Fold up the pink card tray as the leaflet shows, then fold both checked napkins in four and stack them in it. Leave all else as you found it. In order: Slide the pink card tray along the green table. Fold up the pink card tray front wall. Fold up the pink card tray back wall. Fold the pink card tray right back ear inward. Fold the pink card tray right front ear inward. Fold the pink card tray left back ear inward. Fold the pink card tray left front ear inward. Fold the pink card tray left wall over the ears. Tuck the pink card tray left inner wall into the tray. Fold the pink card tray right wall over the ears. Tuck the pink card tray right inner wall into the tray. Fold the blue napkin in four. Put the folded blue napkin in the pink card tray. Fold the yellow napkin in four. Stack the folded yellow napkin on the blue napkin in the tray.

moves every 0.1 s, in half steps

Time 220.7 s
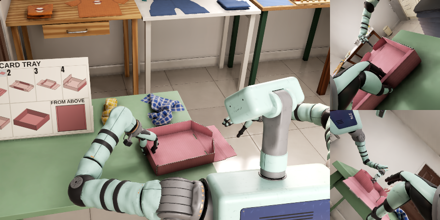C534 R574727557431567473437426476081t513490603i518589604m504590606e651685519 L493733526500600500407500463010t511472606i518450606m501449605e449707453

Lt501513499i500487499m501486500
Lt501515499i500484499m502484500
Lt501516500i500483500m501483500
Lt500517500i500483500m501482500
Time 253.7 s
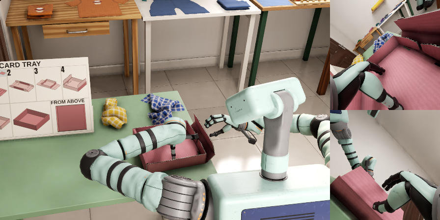C534 R551722549413541474460409488041t512512605i518566606m503566605e644694520 L512737535506600505535502407081t513511603i518412605m504411605e455697469

R500518500501500494500 Lm499510503
R498516498503500494500
R492508497503500494500
R485502496501500494500
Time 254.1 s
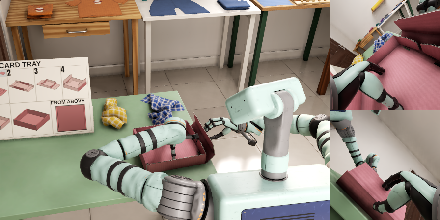C534 R550726549415546475456411487041t512512605i518566606m503566605e643694520 L512737535506600505535502406081t513511603i518412605m504410605e455697469

R483496494501500492500
R481494493503500490500
R479492493505500489500
R479492493505500489500
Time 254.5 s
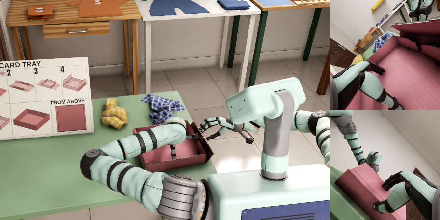C534 R547725547418553476450415485041t512512605i518566605m503566605e641690521 L512737535506600505535502407081t513511603i518412605m504410605e455697469

R479494493502500488500i500501500
R477494493502500488500
R477494493504500487500 Lm499510503
R479496493504500487500
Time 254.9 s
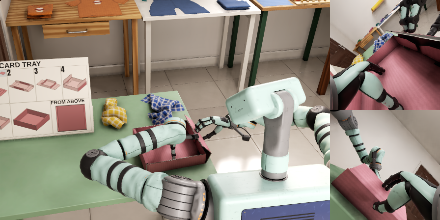C534 R542724546424561477442420483041t512512605i518566605m503566605e638685521 L512737535506600505535502406081t513511603i518412605m504410605e455697469

R479498495504500485500
R479500495506500483500
R477502493506500485500 Lm499510502
R479502493504500483500m500501501
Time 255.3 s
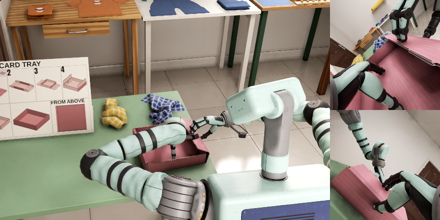C534 R538725545430569480434427480042t512512605i518567605m503566605e635680522 L512736535506600505535502406081t513511603i518412605m503410605e455697469

R485502496505500479500
R490502497509500477500
R492502497509500475500
R494502497508500473500t501501499
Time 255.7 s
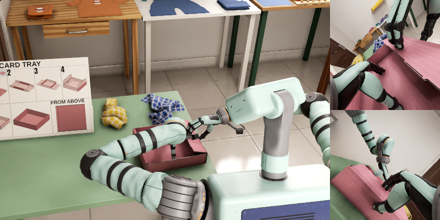C534 R536726544444581484422442477042t512512605i518567605m503567606e630672521 L512737535506600505535502406081t513511603i518412605m503410605e455697469

R494502499507500475500
R496504499507500477500
R496506499507500479500
R496506499507500477500t500500501
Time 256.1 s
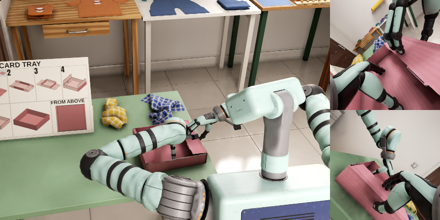C534 R536727544459591488413458474041t513513604i518567605m503567606e624664520 L512737535506600505535502406081t513511603i518412605m504410605e455697469

R496508499508500471500m501499500
R496510499510500468500
R498512498510500470500m500499499
R500512500509500475500 Lm498510503
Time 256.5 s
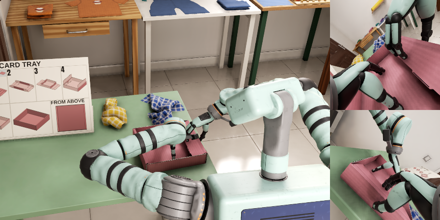C534 R536729544480598494406479472042t513513605i518567605m504567605e615656516 L512737535506600505535502406081t513511603i518412605m504410605e455697469

R500508500504500483500
Ri500499500m500498501
R500504502m500498501
hold
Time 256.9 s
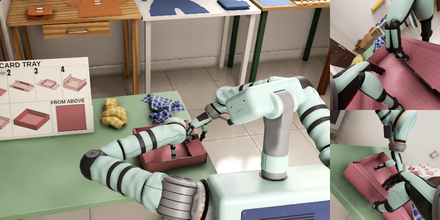C534 R536730544487599496405486472041t513513605i518567605m504567605e611654515 L512737535506600505535502406081t513511603i518412605m503410605e455697469

hold
Rm500499501
R502504500502500498500t500506500m500500501 Lm498511503
R502506502503500494500t500511500
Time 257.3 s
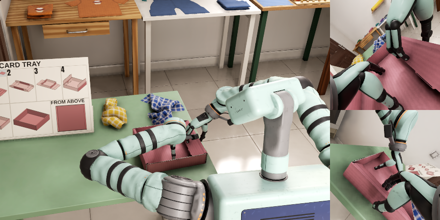C534 R536730544488599497405487472040t513514605i518566605m504567605e611654515 L512737535506600505535502406081t513511603i518412605m503410605e455697469

R502508502501500492500t500506499i500495500m500497500
R502508502501500492500i500495499m500497499
R502508500501500492500
R502506502503500494500
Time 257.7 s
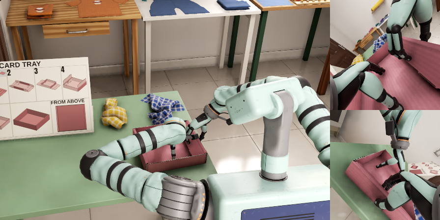C534 R536731544493600498404493472033t513520604i518565605m504566605e609653514 L512737535506600505535502406081t513511603i518412605m503410605e455697470

R504506501503500494500
R504504501501500492500
R504504501501500492500
R504504501501500494500
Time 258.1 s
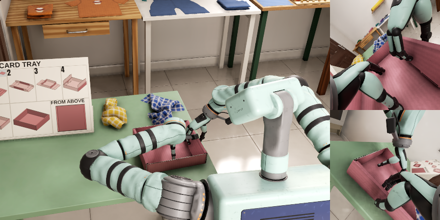C534 R537732545498600500404498472033t513520604i518565605m504566605e606652513 L512737535506600505535502406081t513511603i518412605m503410605e455697469

R504502501501500496500
R502502500 Lm498511502
hold
hold
hold
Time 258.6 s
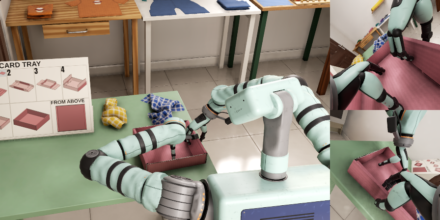C534 R537732545500600501404500472033t513520604i518565605m504566605e605652512 L512737535506600505535502406081t513511603i518412605m504411605e455697470

hold
Rt501510501i500500501m500500501
Rt501512501i500490501m500489501
Ri500491501
Rt500507499i500491500
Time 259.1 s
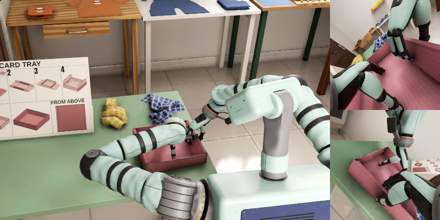C534 R537732545500600501404500472023t514527606i518562606m504562607e605652512 L512737535506600505535502406081t513511603i518412605m504410605e455697469

Rt500510498
Rt501514495i500494500m500495499
Rt500515495i500493500 Lm498510503
R500500500t500516495
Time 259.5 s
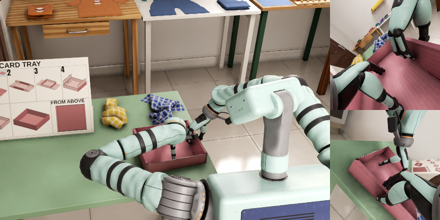C534 R538732545500600501404501472018t514530605i518560607m504561607e606652512 L512737535506600505535502406081t513511603i518412605m503410605e455697469

Rt500517494
Rt500517493
hold
hold
R496498499t501512496i499481495m500491497 Lm499511503
